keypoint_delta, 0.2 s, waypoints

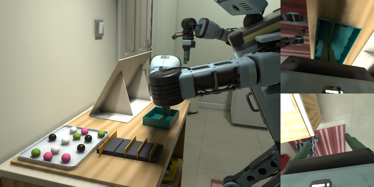R 280 208 1506, 1 100 0, 27 -1 96, 110. L 117 369 1022, 1 100 0, -91 0 41, 1. Base. Camera 423, 1 27 96, 100 -2 0

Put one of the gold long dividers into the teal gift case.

L500506500504500498496500502
